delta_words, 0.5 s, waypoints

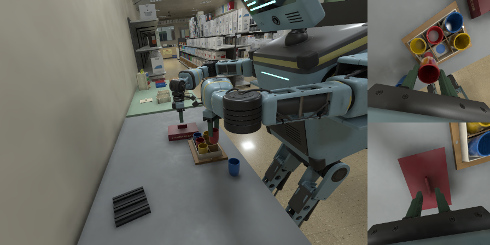R -60 441 982, 0 100 0, 9 0 -100, 30. L 101 407 737, -1 100 1, 59 0 81, 46. Base. Camera 546, -4 43 90, 99 10 0

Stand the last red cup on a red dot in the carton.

R up 1 L down 54 near 1 tipaway 0 close 4 B500500500
